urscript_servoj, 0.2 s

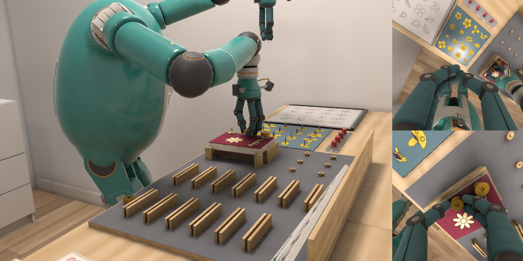R joints 50 62 -41 123 74 -100 128, 368 -235 85, 0 0 -100, 43 -90 0, 23, tips 0 -22 146, 12 16 146, -12 18 147. L joints 113 31 -66 74 -77 103 -21, 468 -18 336, 0 0 -100, -1 -100 0, 0, tips 0 5 144, 12 -4 147, -12 -4 147. Torso joints 479. Base. Camera 208 -1293 375, 1 97 -26, 100 -2 -5
servoj([0.8691, 1.0777, -0.7118, 2.1459, 1.2980, -1.7458, 2.2349]) # right
rq_move(209) # right
set_thumb([0.000, -0.022, 0.146]) # right
set_index([0.012, 0.016, 0.146]) # right
set_middle([-0.012, 0.018, 0.147]) # right
servoj([1.9723, 0.5394, -1.1605, 1.2880, -1.3395, 1.8062, -0.3661]) # left
rq_move(255) # left
set_thumb([0.000, 0.005, 0.144]) # left
set_index([0.012, -0.004, 0.147]) # left
set_middle([-0.012, -0.004, 0.147]) # left
set_torso([0.479])
set_base([0.000, 0.000, 0.0000])

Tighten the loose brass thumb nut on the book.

servoj([0.8971, 1.1054, -0.7514, 2.1496, 1.3139, -1.7122, 1.7463]) # right
rq_move(198) # right
set_thumb([0.000, -0.024, 0.145]) # right
set_index([0.012, 0.021, 0.146]) # right
set_middle([-0.012, 0.022, 0.147]) # right
set_thumb([0.000, 0.003, 0.144]) # left
set_index([0.012, -0.001, 0.145]) # left
set_middle([-0.012, -0.001, 0.146]) # left
set_base([0.000, 0.000, 0.0001])
